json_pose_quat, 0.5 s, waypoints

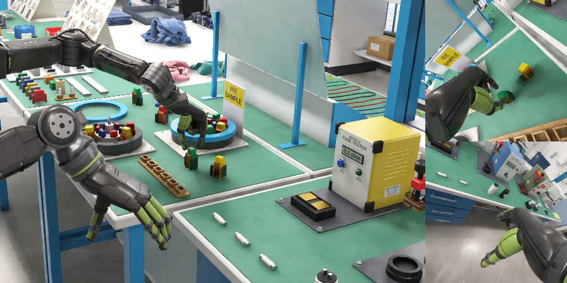R 382 -401 192, 1 1 -100, 99 -16 0, 96, tips 15 -12 123, 21 106 124, 4 106 125, -13 107 122, -28 104 102. L 596 258 74, 0 1 -100, -91 -40 0, 17, tips 15 -25 125, 15 -69 125, 7 -44 75, -10 -40 66, -21 -39 59. Base. Camera 335 -1310 733, 18 91 -38, 98 -18 3
{"right": {"position": [0.382, -0.401, 0.192], "rotation": [0.000, -0.760, -0.649, -0.004], "gripper": 0.096, "thumb": [0.015, -0.012, 0.123], "index": [0.021, 0.106, 0.124], "middle": [0.004, 0.106, 0.125], "ring": [-0.013, 0.107, 0.122], "little": [-0.028, 0.104, 0.102]}, "left": {"position": [0.596, 0.258, 0.074], "rotation": [0.004, -0.838, 0.546, 0.004], "gripper": 0.017, "thumb": [0.015, -0.025, 0.125], "index": [0.015, -0.069, 0.125], "middle": [0.007, -0.044, 0.075], "ring": [-0.010, -0.040, 0.066], "little": [-0.021, -0.039, 0.059]}, "base": [0.000, 0.000, 0.000]}

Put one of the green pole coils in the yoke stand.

{"left": {"position": [0.596, 0.258, 0.061], "thumb": [0.015, -0.027, 0.125], "index": [0.015, -0.067, 0.125]}}
